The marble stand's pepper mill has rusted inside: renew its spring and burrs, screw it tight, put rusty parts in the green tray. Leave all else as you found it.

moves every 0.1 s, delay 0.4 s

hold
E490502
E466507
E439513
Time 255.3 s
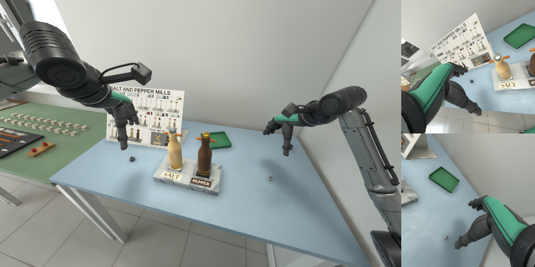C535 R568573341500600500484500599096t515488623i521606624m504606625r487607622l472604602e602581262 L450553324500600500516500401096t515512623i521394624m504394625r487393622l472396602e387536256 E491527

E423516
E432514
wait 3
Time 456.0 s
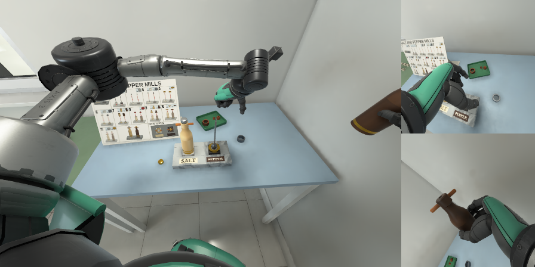C543 R603542306460513591592500540047t515514624i521575625m504575625r488573622l472590609e607569175 L530569356529593523561500421041t515492625i515416625m506456575r490460566l479461560e445521318 E521540

L510558507501510499500t500499500i500501500m500500499r500500501l501500500e506525499
L504559504501507499500t500498500i500502500r499500500e505526498
L502557502500505499500i500497500m500500501r500500501l500500501e506527497
L500547500i500498500e507522497
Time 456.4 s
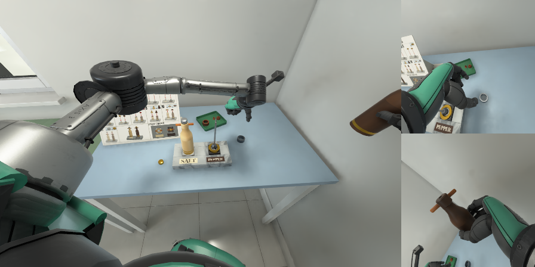C543 R603542306460514591592500540047t515514624i521575625m504575625r488573622l472590609e606569175 L542588365532593517547500412038t515490625i515419625m506456574r490460566l479461559e454531318 E521540

L500534499
L500517499
L500507499
hold
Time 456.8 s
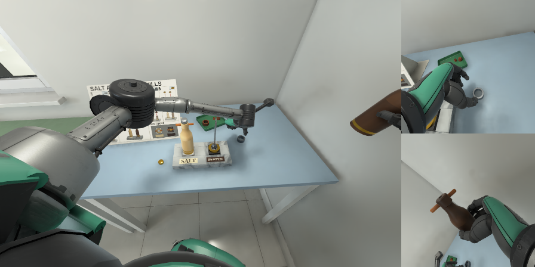C543 R603542306460514591592500540047t515514624i521575625m504575625r488573622l472590609e607569175 L544610367534593515539500408035t515488625i515420625m506456574r490460566l479461560e458541317 E521540

hold
hold
hold
hold
L503504501t500498500i500502500
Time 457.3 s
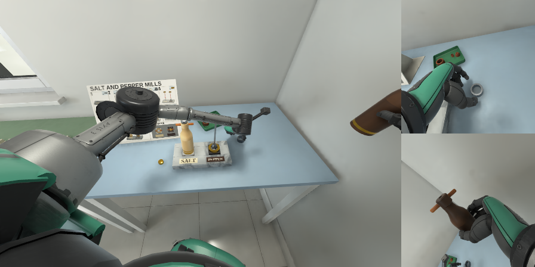C543 R603542306460514591592500540047t515514624i521575625m504575625r488573622l472590609e606569175 L544617366535593515538500408035t515488625i515419625m506456574r490460566l478461560e459545317 E521540

L506509503t500494499i500506499m500500499r500500498l501500499
L508513503500501500500t500499500i500501500m500501500r500500499
L508515503t499500500i500499500m500500501
L505515502m500500501r500500501
L502514500l500500501
L500509500
hold
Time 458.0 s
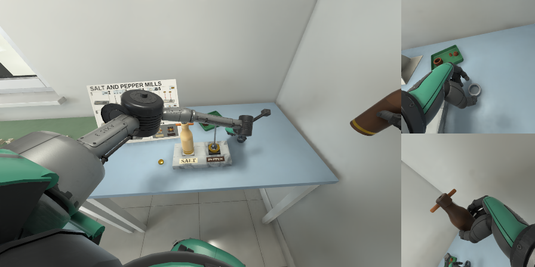C543 R603542306460514591592500540047t515514624i521575625m504575625r488573622l472590609e607569175 L546620367535593514538500408029t515484624i515423625m506456574r490460565l479461559e462547316 E521540

hold
hold
Lt501495500i500505500
hold
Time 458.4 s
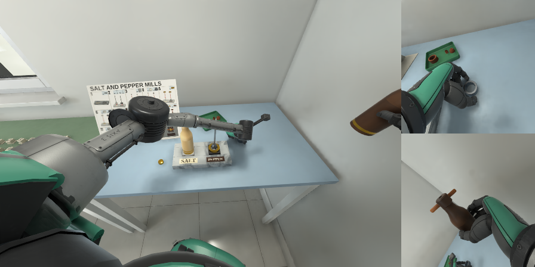C543 R603542306460514591592500540047t515514624i521575625m504575625r488573622l472590609e606569175 L548626368535593514538500407032t515485624i515421625m506456575r490460566l479461560e464551314 E521540

Lt500495500i500505500
Lt500496500i500504500
Lt500496500i500504500
Lt500501500i500504500
Lt500497499i500503499m500500499l500500499
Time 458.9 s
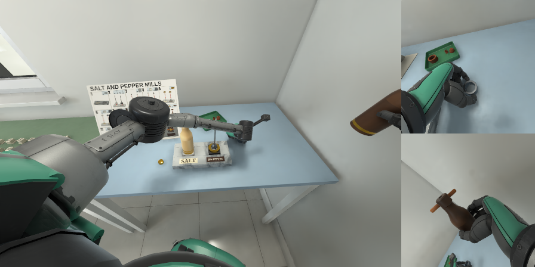C543 R603542306460513591592500540047t515514624i521575625m504575625r488573622l472590609e606569175 L548626368535593514538500407026t515482625i515425625m506457575r490460566l479461560e464551314 E521540

Lt500491498i500507498m500500497r500500498l500500498
Lt501486497i501511498r500500497l500500497
Lm500500497r500500497
Lt501487498i502512498m500500497r500500497l501499497
Lm500500497r500500497
Lm500500497r500500497l501499498
Lm500500497r500500497l500500498
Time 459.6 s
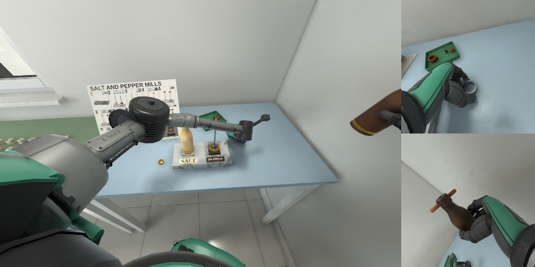C543 R603542306460514591592500540047t515514624i521575625m504575625r488573622l472590609e606569175 L548626368535593514538500407021t515479624i515428625m506456572r490460564l479461558e464551314 E521540

hold
L499498499m500500497r500499497l500500498
L499489499
L500476500
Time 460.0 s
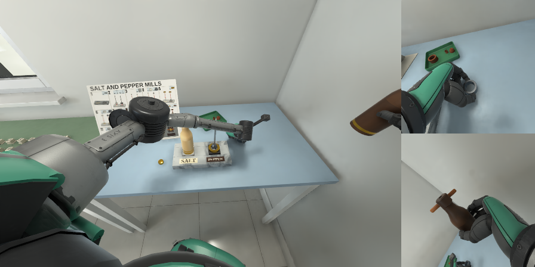C543 R603542306460513591592500540047t515514624i521575625m504575625r488573622l472590609e606569175 L548626368535593514538500407021t515478624i516428625m506456568r490460561l479460555e464551314 E521540

L500460500500499500500m500499498r499499499l500499499e493478506
L498447499500498500500e492472507
L497440497500496500500e491470506
L495439496500493500500r500499499l500499499e492472504
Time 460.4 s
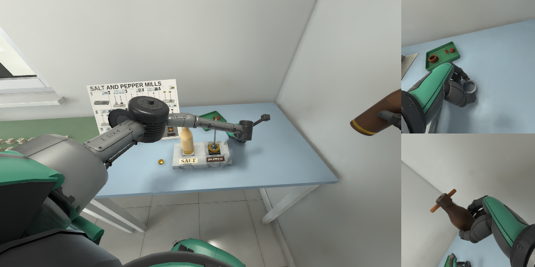C543 R603542306460514591592500540047t515514624i521575625m504575625r488573622l472590609e606569175 L548624368535593514538500407021t515478624i516428625m506456565r491459558l479460552e464550314 E521540

L492440493500492500500e492472503
Rt502518498m500496500r500497499 L487441491500491501500e490472502
L480445486499490501500e487475502
L473449481499489500500e480476501
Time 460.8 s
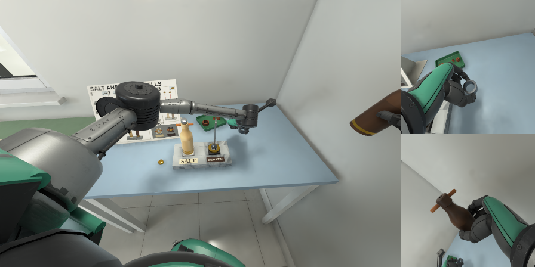C543 R603542307460513591591500540047t515514624i521575625m504575625r488573622l472590609e606569175 L547606367535593516541500409021t515478624i516428625m506455563r490459557l478459552e460541317 E521540

L466457476500489500500
L460464473500489500500
L455475469499490501500
L452482467499490501500e465492497
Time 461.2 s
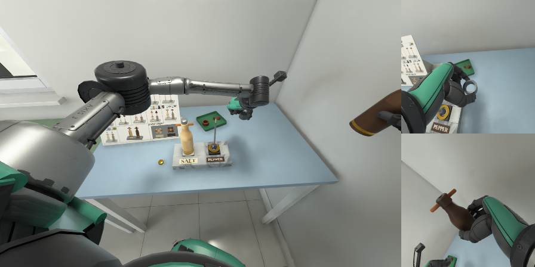C543 R603542306460513591592500540047t515514624i521575625m504575626r487572621l472590609e606569175 L542582364532593520551501414021t515478624i516428625m506455563r490458556l478458551e456530318 E521540

L451490467499490501500e465493495
L452495468499491500500e464498494
L461498474499493500500e472494493
L472501481499495501500e480491494
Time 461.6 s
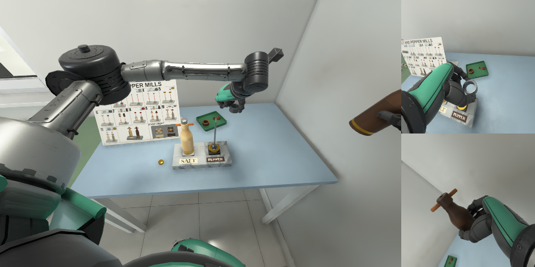C543 R603542307460513591591500540047t515514624i521575625m504575626r487572621l472590609e606569175 L527568354529592525563500423021t515478624i516428625m506455563r490458556l478458551e444524318 E521540

L486498490e490491496
Le496498499
L499500500t503488497r500499500
hold
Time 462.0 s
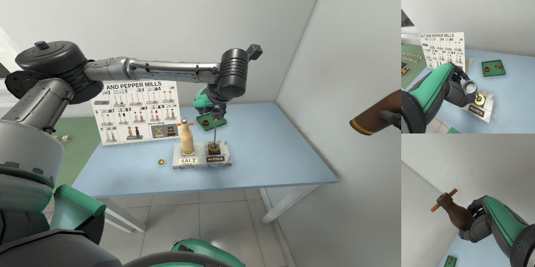C543 R603542306460514591592500540047t515514624i521575625m504575626r487572621l472590609e607569175 L509565341527592528572500430021t515478624i516428625m506455563r490458556l478458551e430521316 E521540

hold
hold
Lt500488498
Rt500518497m501495498r500499500
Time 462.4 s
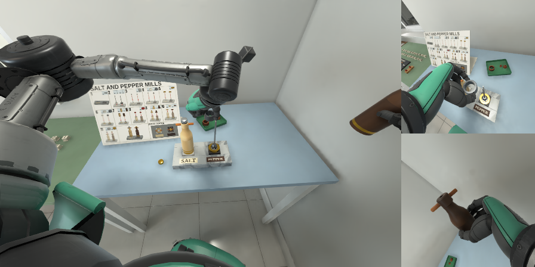C543 R603542306460514591592500540047t515514624i521575625m504575626r487572621l472590609e606569175 L505565339526593528573500432021t515478624i516428625m506455563r490458556l478458551e427519314 E521540

hold
hold
L504501504
L509502509
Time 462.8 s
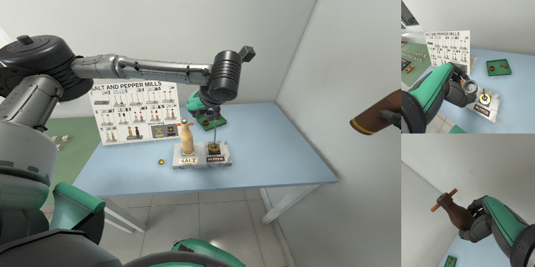C543 R603542306460513591592500540047t515514624i521575625m504575626r487572621l472590609e607569175 L505565339525593528573500432021t516478624i516428625m506455563r490457556l478458551e427519315 E521540

L513504513
L514504514
L511507512
L507510508
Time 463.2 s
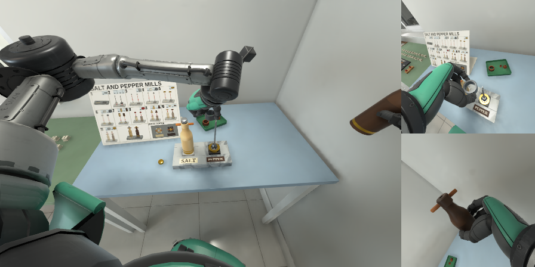C543 R603542306460513591592500540047t515514624i521575625m505575625r487572621l472590609e607569175 L506565340525593528573500432021t516478624i516428625m506455563r490457556l478458551e428519315 E521540

hold
L501502501
hold
hold
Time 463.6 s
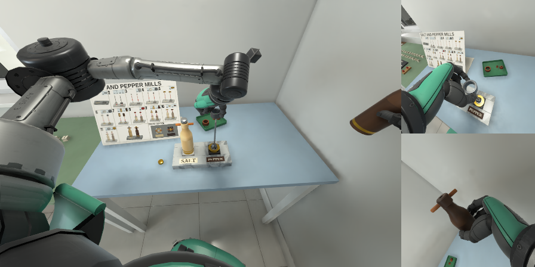C543 R603542306460514591592500540047t515514624i521575625m505575625r487572621l472590609e606569175 L511568345525593527573500432021t516478624i516428625m506455563r490457556l478458551e433520316 E521540

hold
L500500499
L499500499
L499502499e500496499
L499503499e499499500
L500504499e500499500
L500508499
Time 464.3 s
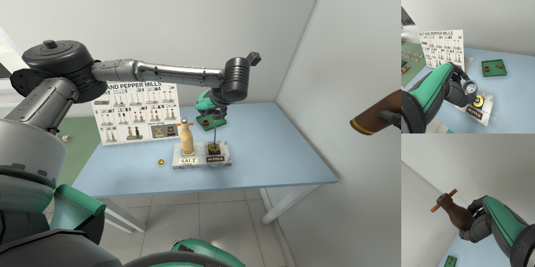C543 R603542306460513591592500540047t515514624i521575625m505575625r487572621l472590609e606569175 L511569346525593528573500432021t516478624i516428625m506455563r490457556l478458551e434522316 E521540

L501502501
L499507500
L499505499
L500505499
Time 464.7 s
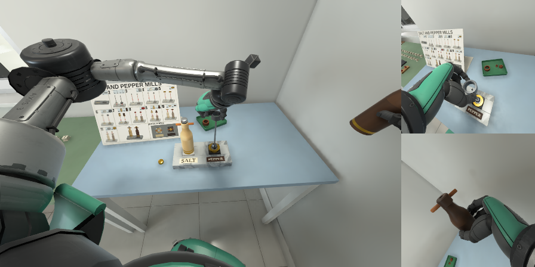C544 R603542306460514591592501540047t515514624i521575625m505575625r487573621l472590609e607569175 L511571345525593527573500432021t516478624i516428625m506455563r490457556l478458551e434521316 E521540

L500505500
L500505500
Rt502518497m499495499 L499505500
L500505500
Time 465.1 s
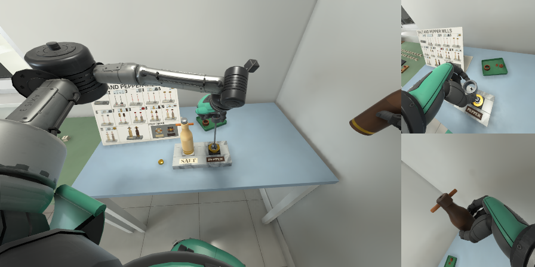C543 R603542306460513591592500540047t515514624i521575625m505575625r487573621l472590609e607569175 L511573346525593528573500432021t516478624i516428625m506455563r490457556l478458551e434522316 E521540

L500505500
L500505500
L499504499
hold
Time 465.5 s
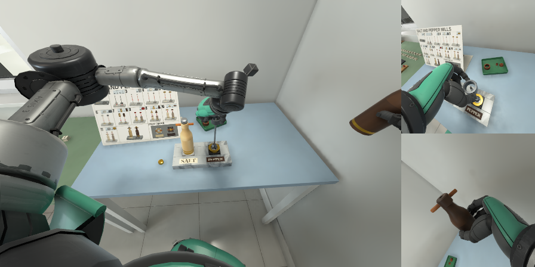C543 R603542306460514591592500540046t515514624i521575625m505575625r487573621l472590609e606569175 L511576345525593528573500432021t516478624i516428625m506455563r490457556l478458551e434523317 E521540

hold
L500499500
hold
L500501500t500488498i501513497
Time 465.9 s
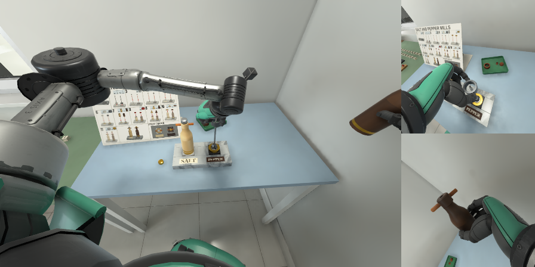C543 R603542306460514591592500540046t515514624i521575625m504575625r487572621l472590609e606569175 L511578346525593528573500432021t516478624i516428625m506455563r490457556l478458551e434524317 E521540

L500510500
L500521500
L500533500e504512502
L500540500e504515502
L499543499e505519501
L499541499e506517501
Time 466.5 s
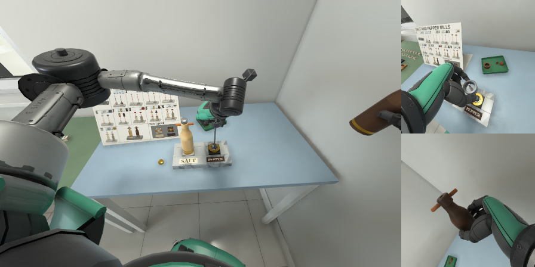C543 R603542306460513591592500540046t515514624i521575625m504575625r487572621l472590609e606569175 L511579346525593528573500432022t515478624i515429625m506455563r490457556l478458551e434525317 E521540

L499536499
L499530499
L500515500
hold
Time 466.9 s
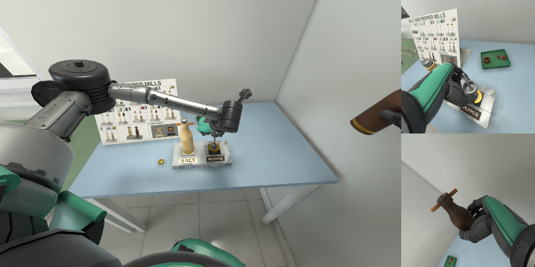C543 R603542306460514591592500540046t515514624i521575625m504575625r487572621l472590609e606569175 L511594346525593528573500432022t515478624i515429625m506455563r490457556l478458551e436531317 E521540

L500499500
hold
L500499500
Rt500518497m501495499
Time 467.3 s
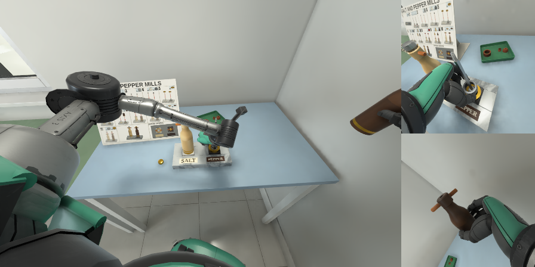C544 R603542306460514591592500540046t515514624i521575625m504575625r487572621l472590609e607569175 L511606345525593528573500432022t515478624i515429625m506455563r490457556l478458551e438536318 E521540

hold
hold
L500500500
L500501501
L500502501
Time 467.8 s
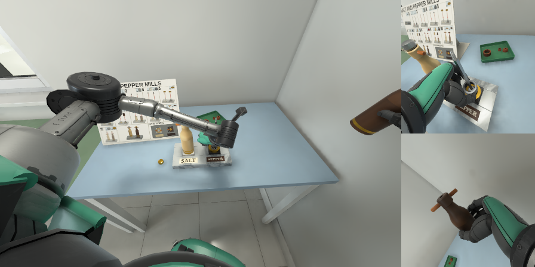C543 R603542306460514591592500540046t515514624i521575625m504575625r487572621l472590609e607569175 L511606346525593528573500432022t515478624i515429625m506455563r490457556l478458551e438537318 E521540

L500504500
L500505500
L500506500
L500505499
